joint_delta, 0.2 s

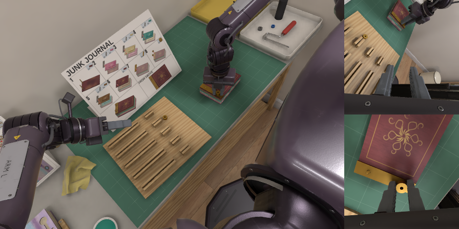R joints 92 46 -130 106 -52 -8 -152, 408 -234 59, 0 0 -100, -88 -47 0, 18. L joints 97 46 -118 81 -45 61 -97, 496 133 250, -32 -76 -57, -71 -21 67, 26. Torso joints 824. Base. Camera 118 250 831, 41 -33 -85, -77 -63 -13

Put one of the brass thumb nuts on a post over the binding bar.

R499500500500501499500482 B500500500
